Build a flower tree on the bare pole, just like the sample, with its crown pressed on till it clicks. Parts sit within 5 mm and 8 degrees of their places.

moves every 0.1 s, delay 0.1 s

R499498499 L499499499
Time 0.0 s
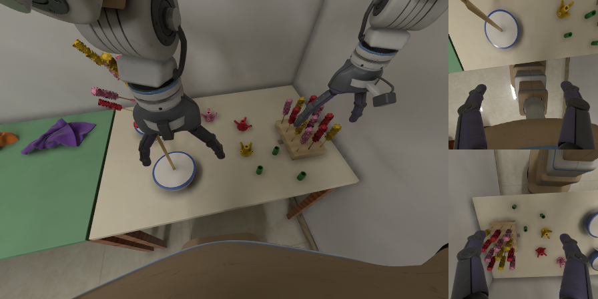C556 R564574328500600500401500489126t500426646i500574647e603490292 L479568297500600500599500511126t500575646i500426647e427485284 E493555

B498505505
R499499498 B494515518
B489526531
B487530535
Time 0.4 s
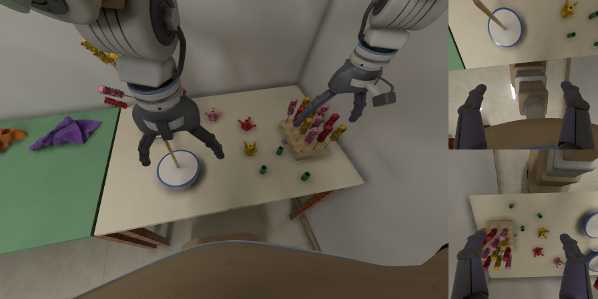C556 R563574328499600500401499489126t500426646i500574647e603490291 L478568297499600500599501511126t500575646i500426647e427485285 E493555

B490524527
B495512514
L507499501
hold
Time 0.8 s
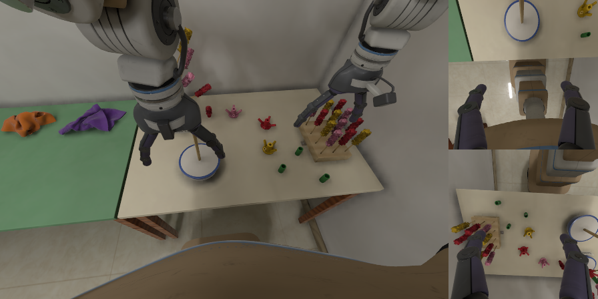C556 R565573329501600500401501489126t500426646i500574647e605490293 L480568298501600500599499511126t500575646i500426647e429485285 E493555

hold
hold
hold
R498501498e503514507 L498502498e501507504
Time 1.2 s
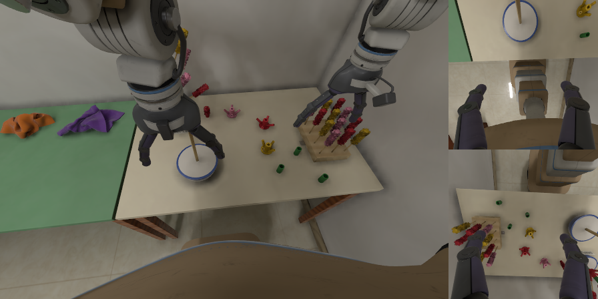C556 R564574328500600500401500489126t500426646i500574647e603490292 L479568297500600500599500511126t500575646i500426647e427485284 E493555

R500509499e508535514 L501509499e501520508
R501517500e506540513 L501516500e500531511
R501517500e501529506 L500517499e500532510
R499512498e499517502 L498513498e500527508
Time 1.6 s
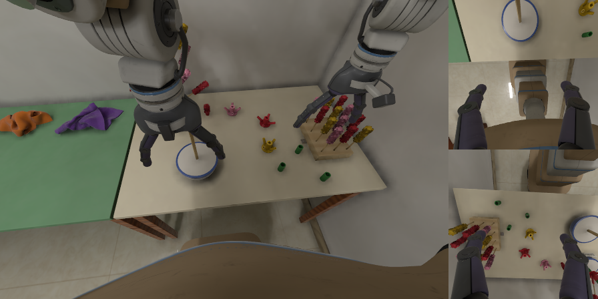C556 R564575328500600500401500489126t500426646i500574647e605496295 L479569297500600500599500511126t500575646i500426647e426488287 E493555

Le501517507
hold
hold
hold
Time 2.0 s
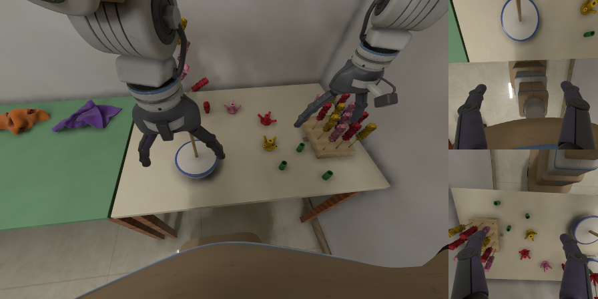C556 R564574328500600500401500489126t500426646i500574647e606497295 L479568297500600500599500511126t500575646i500426647e427492289 E493555

hold
hold
L500500498500500499500
L504501497499499497500
L508503495497499495500
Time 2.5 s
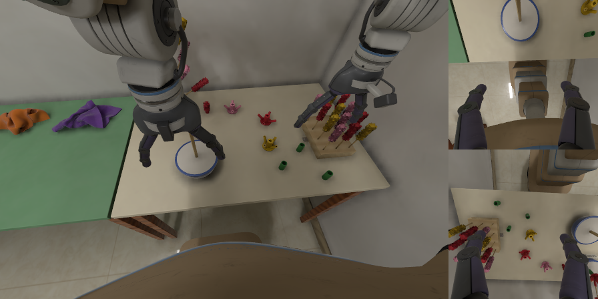C556 R564574328500600500401500489126t500426646i500574647e606497295 L479568297500600500599500511126t500575646i500426647e427493289 E493555

L513505493495498492500
L517506492494497489500
L521506490493496486500e489526512
L524504489491495484500e487532513
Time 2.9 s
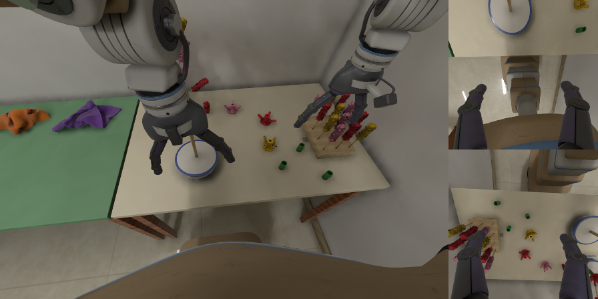C556 R564574328500600500401500489126t500426646i500574647e606497295 L485571295511599493598490514126t500575646i500426647e424498292 E493555

L528502489489493482500
L531500489487491480500
L531496490485488478500
L531492492483485476500e479550505
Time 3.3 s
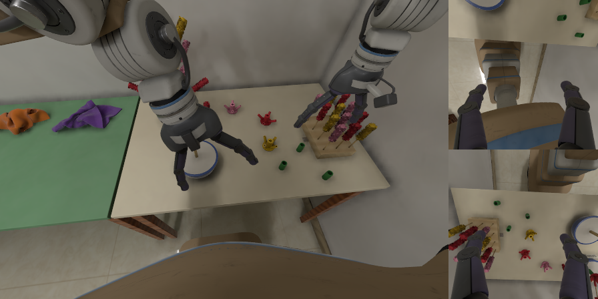C556 R564574328500600500401500489126t500426646i500574647e606497295 L498572290536591481591470527126t500575646i500426647e419511297 E493555

L528488497482483476500e479555502
L525484503479481476500e479557497
L520482510477478475500e479559492
L514481518475476475500e478563485
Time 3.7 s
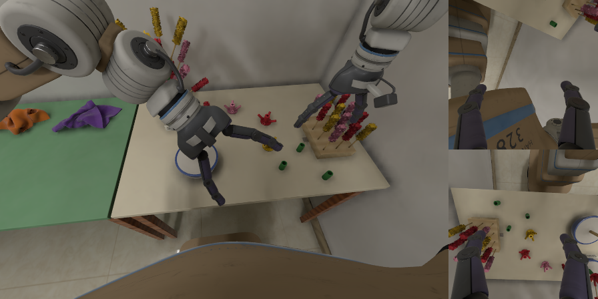C556 R564574328500600500401500489126t500426646i500574647e606497295 L511567289569566472567454558126t500575646i500426647e411533298 E493555

L505482526473474476500e478561478
L496486534470472477500e478560471
L485492540469470478500e478558464
L474500544469469479500e479553458
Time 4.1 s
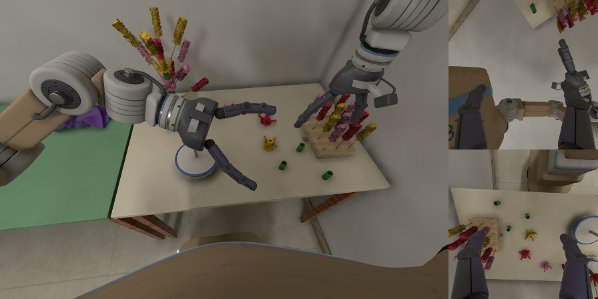C556 R564574328500600500401500489126t500426646i500574647e606497295 L515559300595528485524469592126t500575646i500426647e401558290 E493555

L463508548467468479500e480549452
L454514551465466479500e484543449
L442515558459462476500e490539447
L430511564452459469500e499534451
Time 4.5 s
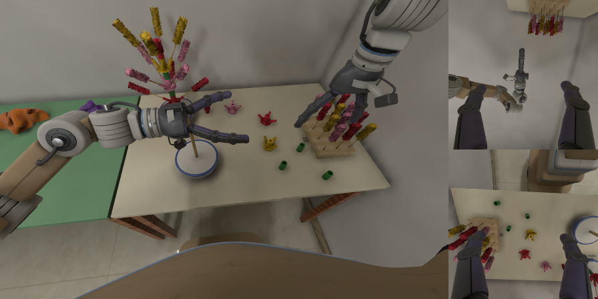C556 R564574328500600500401500489126t500426646i500574647e606497295 L501561322597501525476517596126t500575646i500426647e393578271 E493555

L423505563451460461500e507529461
L420504557454463455500e514525470
L421503546461466452500e518520478
L422506536466468450500
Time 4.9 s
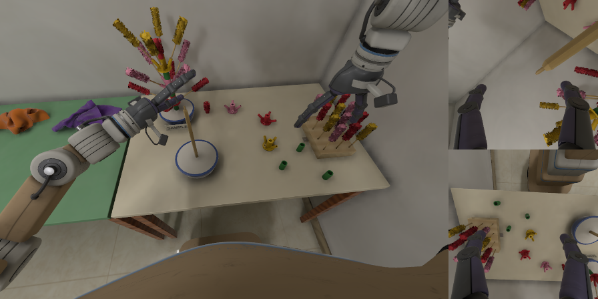C556 R564574328500600500401500489126t500426646i500574647e606497296 L469564350566494575465586538126t500574646i500426647e394590254 E493555

L423512525471469450500
L424518516474470449500
L428522507478471451500
L435526499483473454500e519510490
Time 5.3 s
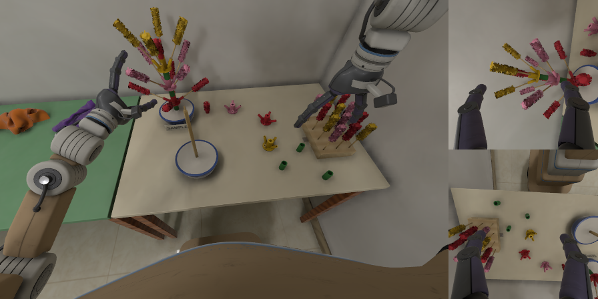C556 R564574328500600500401500489126t500426646i500574647e606497296 L435571363524502597530595491126t500574646i500426647e401596246 E493555

L442528493486474457500e517508491
L449528489489475461500e516507493
L457527486492477466500e515506494
L464526485493479471500e514505495
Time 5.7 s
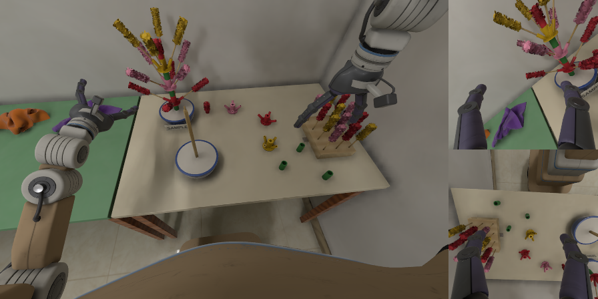C556 R564574328500600500401500489126t500426646i500574647e606497296 L408584361493519598583556495126t500574646i500426647e407600241 E493555

L471522485495482475500e512504497
L477518486496485480500e509503497
L483514489497489486500
L490508493498493491500
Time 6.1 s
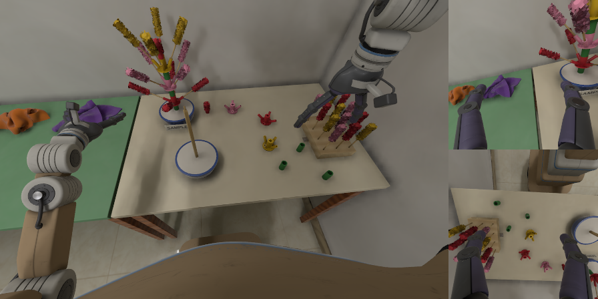C556 R564574328500600500401500489126t500426646i500574647e606497296 L395594355477533592596522516126t500574646i500426647e412602238 E493555

L496503496
hold
L500498499
hold
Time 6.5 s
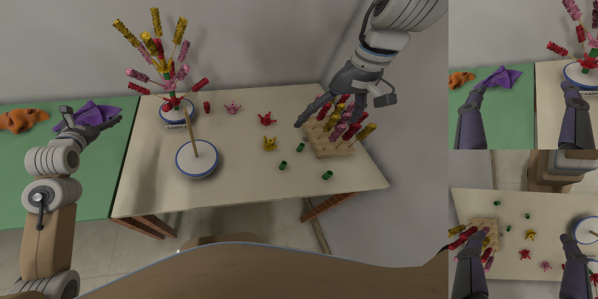C556 R564574328500600500401500489126t500426646i500574647e606497296 L392597353475537589597514522126t500574646i500426647e413602238 E493555

hold
hold
hold
L500497498
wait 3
R500496499 L500496499e507499503
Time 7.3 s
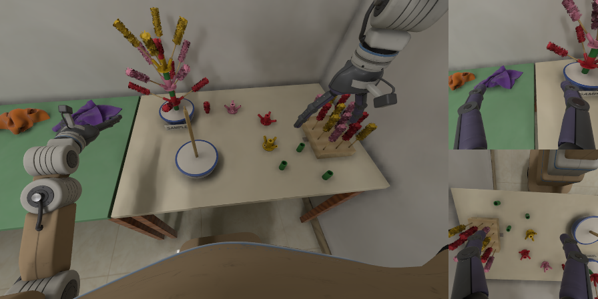C556 R564574328500600500401500489126t500426646i500574647e606497296 L392597353474537589597515522126t500574646i500426647e413602238 E493555

R500490499e498491501 L500489499e523494507
R500483499e498484501 L500482499e533487510
R500480499e498482501 L500481499e533483510
R500484499e498485501 L500485499e530484510
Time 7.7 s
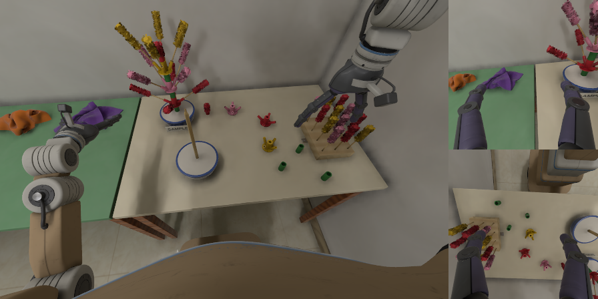C556 R564574328500600500401500489126t500426646i500574647e606497296 L392596353475537589597514521126t500574646i500426647e421603240 E493555

L500492499e524491509
R499498498 Le513497506
hold
hold
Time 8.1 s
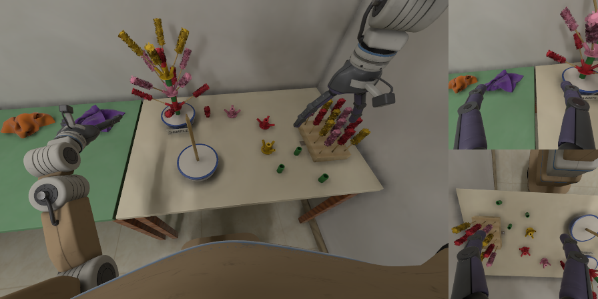C556 R564574328500600500401500489126t500426646i500574647e606497296 L392597353475537589597514521126t500574646i500426647e431603243 E493555

hold
R500498499 B500499499
B504491490
B509479476
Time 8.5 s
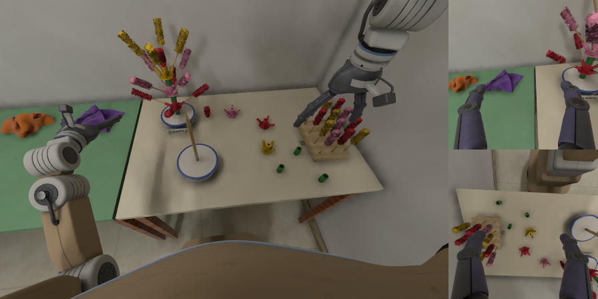C556 R564574328500600500401500489126t500426646i500574647e606497296 L392597353475537589597514522126t500574646i500426647e431603243 E493555

B513470466
B512471467
B508481479
hold
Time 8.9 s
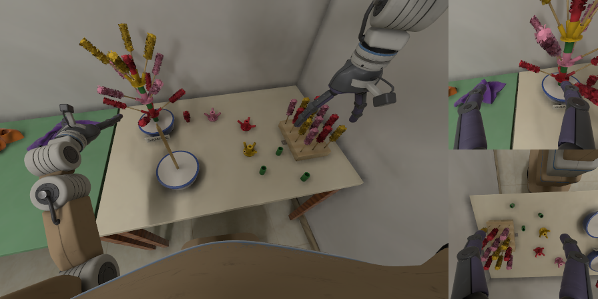C556 R564575328499600499401499489126t500426646i500574647e603497295 L392597353474537589597515521126t500574646i500426647e428603241 E493555

hold
hold
hold
hold
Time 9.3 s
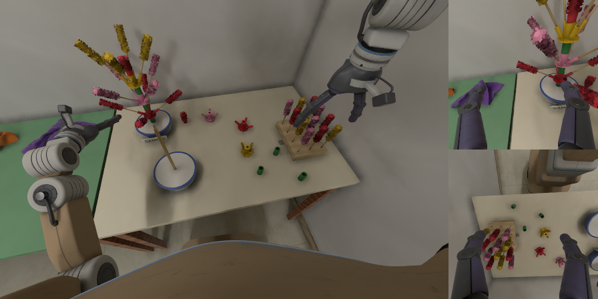C556 R564574328500600500401500489126t500426646i500574647e606497296 L392597353475537589597514522126t500574646i500426647e432603243 E493555

hold
hold
hold
hold
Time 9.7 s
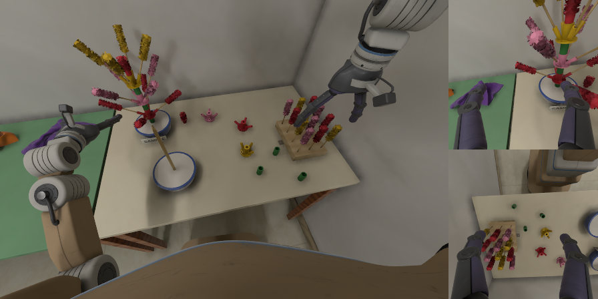C556 R564574328500600500401500489126t500426646i500574647e606497296 L392597353474537589597515522126t500574646i500426647e431603243 E493555

hold
R488500497498501504500t500507500i500493500e495497501 Lt500494500i500507500
R475501494495501508500t500512500i500488500e492493501 Lt500488500i500512500
R463501491493501512500t500511500i500489500e491496504 Lt500489500i500511500
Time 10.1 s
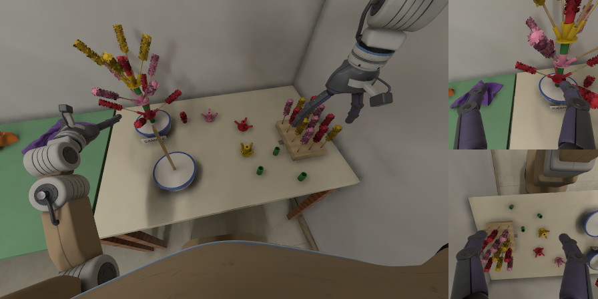C556 R561574328496600498401496490123t500430646i500570647e605497296 L392597353474537589597515522124t500571646i500430647e431603243 E493555

R456501490492502514500t500509499i500490499e493505508 Lt500491500i500511500
R452502489491502516500t500507500i500489500e494514512 Lt500493500i500511500
R450503489490502517500t500506500i500489500e496522515 Lt500494500i500511500
R450503489490503518500t500506500i500488500 Lt500495500i500511500
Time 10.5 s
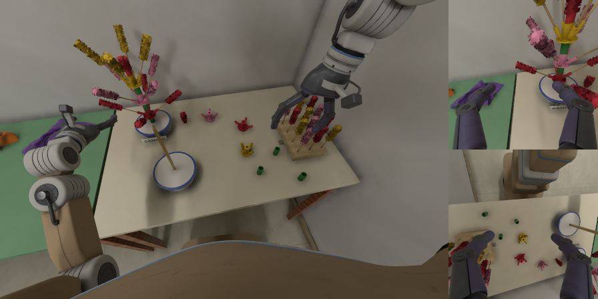C556 R541576324476596486403475494097t500442646i500555647e602498299 L392597353474537589597515522097t500558647i500445647e431603243 E493555

R452503489490503518500t500506500i500489500 Lt500494500i500511500
R454503490491504518500t500507500i500489500 Lt500493500i500511500
R457503490491505517500t500508500i500488500 Lt500492500i500511500
R461503491490506517500t500508500i500488500 Lt500492500i500512500
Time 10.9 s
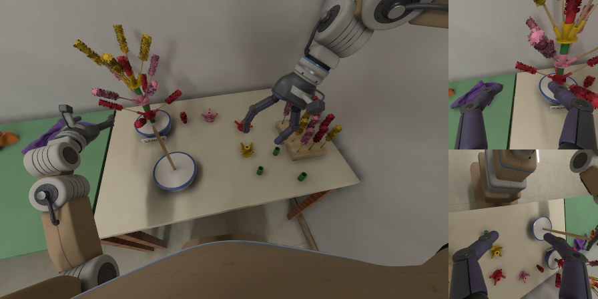C556 R521577320453585475412452504076t500450646i500542647e601508305 L392597353474537589597515522077t500551647i500457647e431603243 E493555

R466503493490507517500t500508500i500488500 Lt500492500i500512500
R471503494491508516500t500508500i500495500 Lt500492500i500505500
R475503494491509516500t500508500i500495500 Lt500493500i500506500
R479503495491510516500t500512500i500496500 Lt500489500
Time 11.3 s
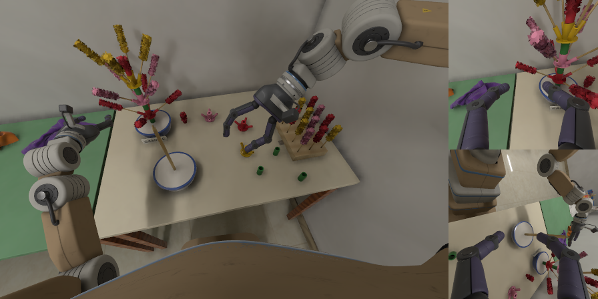C556 R506578317433568470426435519055t500460646i500531647e602521307 L392597353475537589597515522056t500541647i500468647e431603243 E493555

R483503495491511515500t500501500i500498500e512531496 Lt500499499i500503499
R486503496491512514500t500504499i500491498e513528492 Lt500495499i500509498
R488503496491512514500t500505500i500499500 Lt500499500i500501500
R491504497491512513500t500505499i500496499 Lt500494499i500505499
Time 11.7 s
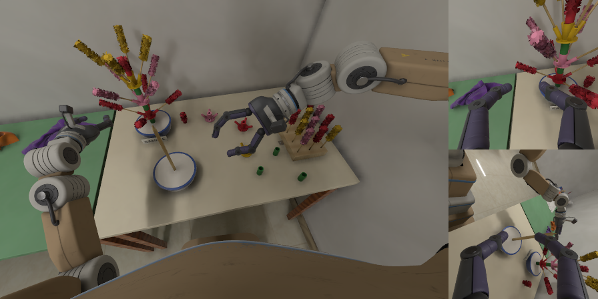C556 R499580315416548474446426539043t500466646i500526646e606533306 L392597353475537589597515522044t500535646i500474646e431602243 E493555

R493502498492512513500t500503500i500503500 Lt500496500i500496501
R494503497491513512500t500502500i500502500 Lt500498500i500501500
R496503497491513512500 Lt500498501i500496501
R498503498491513512500
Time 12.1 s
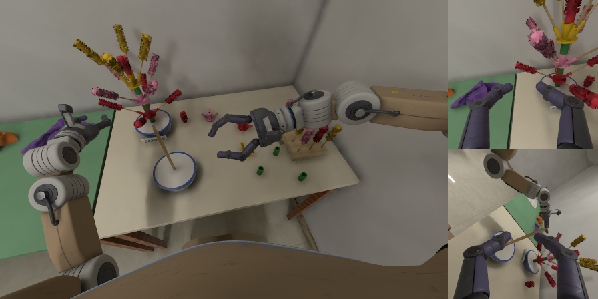C556 R495581315406529485468424557039t500471646i500527646e611545301 L392597353475537589597515522040t500530646i500474646e431603243 E493555

R500503499491514511500 Lt500499500
R501503498491514511500 Li500499500
R502504497491514511500
R504505497491514510500
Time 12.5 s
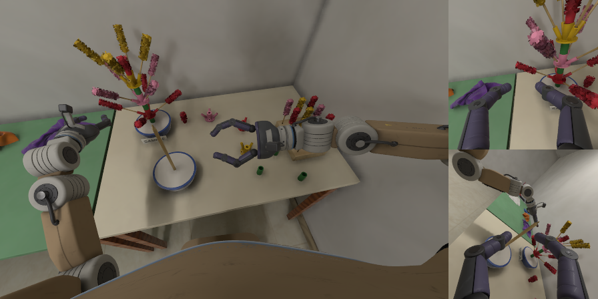C556 R495582315401512502492430571038t500472646i500527646e615556294 L392597353475537589597515521041t500529646i500472647e431603243 E493555

R506506498491514510500
R508507498491515509500
R508507497492514508500
R506505498495509505500
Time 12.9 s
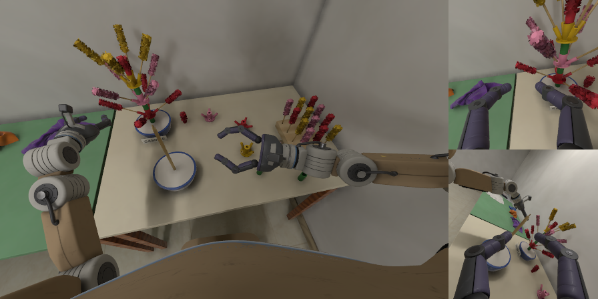C556 R498585315402501522517440578038t500472646i500527646e618565285 L392597353475537589597515521041t500529646i500472647e431603243 E493555

hold
hold
hold
hold
hold
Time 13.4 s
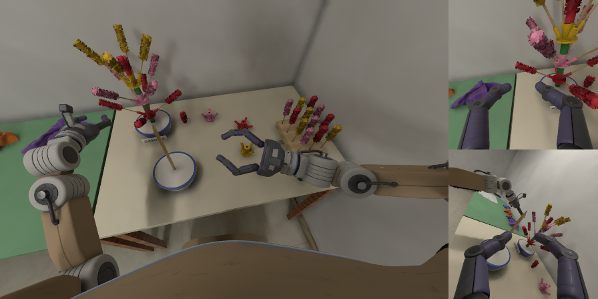C556 R499586316404498527523443579038t500472646i500527646e618568282 L392597353474537589597515522041t500529646i500472647e431603244 E493555

R499498498
R498497497
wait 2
R500498499
hold
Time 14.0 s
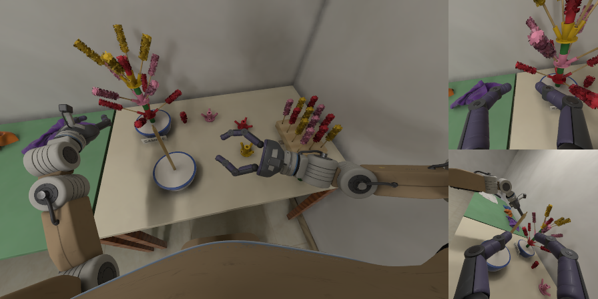C556 R499585315404498527523443579038t500472646i500527646e618568282 L392597353474537589597515522041t500529646i500472647e431603244 E493555

R502500499499502501500
R507505498496507504500
R513510497492513507500e501513484
R517512497490515507500e501515480
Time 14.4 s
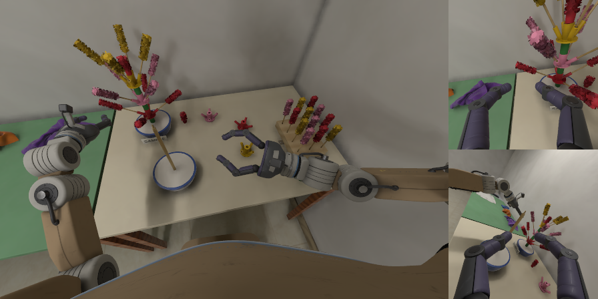C556 R500586315405497531528446579038t500472646i500527646e619570280 L392597353475537589597515522041t500529646i500472647e431603243 E493555

R520514497490516506500e502516477
R523516497491516506500e502515475
R527517497490516505500e503511475
R530519497490516504500e504508476
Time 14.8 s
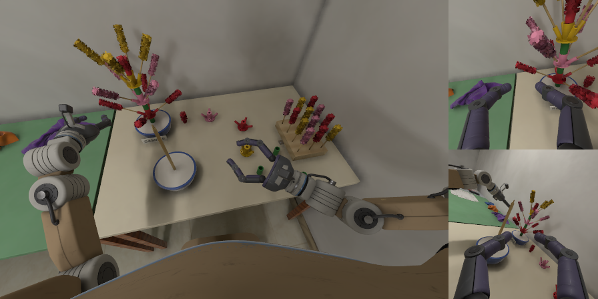C556 R509593315415494553550461577038t500472646i500527646e620576271 L392597353475537589597515522041t500529646i500472647e431603244 E493555

R534522497489517503500
R536523497490517502500
R540525496489517501500
R541525497489516501500
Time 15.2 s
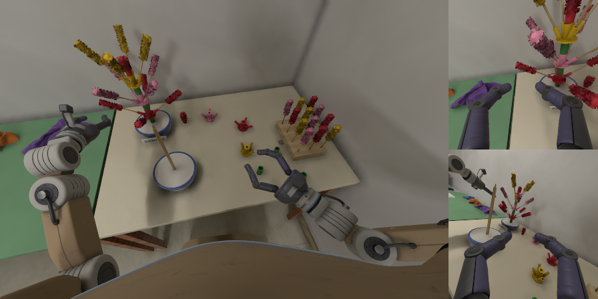C556 R524602315430500571569475568038t500472646i500527646e622578260 L392597353475537589597515521041t500529646i500472647e431603244 E493555

R541524498489516501500
R541525497489517501500
R540525497489517501500
R540525497489516501500e501500491
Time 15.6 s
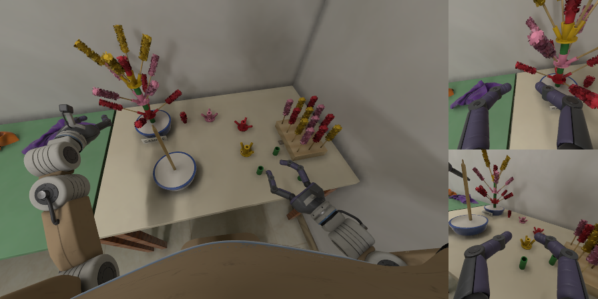C556 R542614314448512585584487553038t500472646i500527646e624578252 L392597353475537589597515521041t500529646i500472647e431603244 E493555

R541525498489517501500e502499491
R540524499489516500500e502499486
R541525498489517500500e502499484
R539523498490516501500e502499486
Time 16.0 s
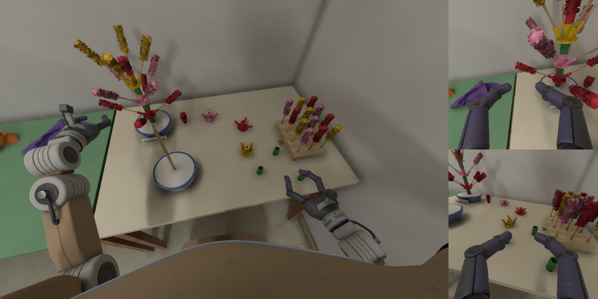C556 R560625313468526591594495534038t500472646i500527646e625577247 L392597354475537589597515522041t500529646i500472647e431603244 E493555

R535521498490514501500e502498490
R528517498492511500500e501498496
R520512498494509500500
R509505499
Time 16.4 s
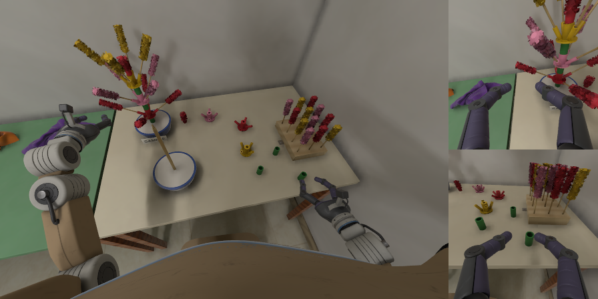C556 R576635313486538591599500515038t500472646i500527646e626576243 L392597354475537589597515522041t500529646i500472647e431603244 E493555

hold
hold
hold
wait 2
R499499500
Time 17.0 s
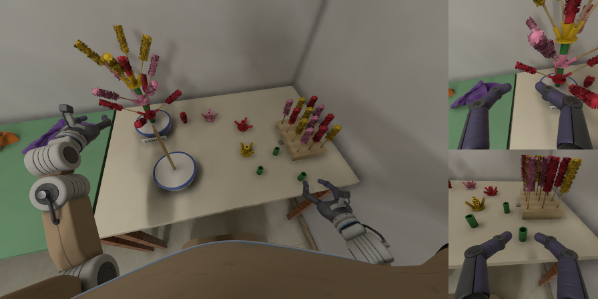C556 R578637313490541591599500511038t500472646i500527646e626576243 L392597354474537589597515522041t500529646i500472647e431603244 E493555

hold
hold
R499507507t500502500i500498500
R498515515i500497500
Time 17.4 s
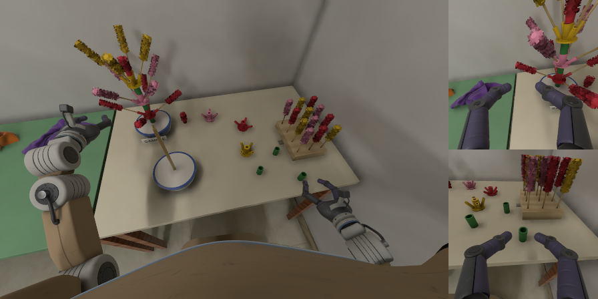C556 R578637313490541591599500511038t500472646i500527646e626576243 L392597354474537589597515522041t500529646i500472647e431603244 E493555

R498520519t500506499i500492498
R497520519t500502500i500498500
R498518518t500505499i500494499
R498515515t500503501i500498502
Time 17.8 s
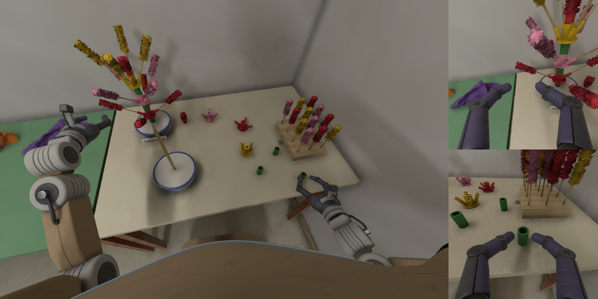C556 R578646322490540591599500511029t500476645i500522645e622581245 L392597354474537589597515522041t500529646i500472647e431603244 E493555

R499508508t500504501i500497501
Rt500503501i500497501
R500499499t500503499i500495499
Rt500501500i500499500
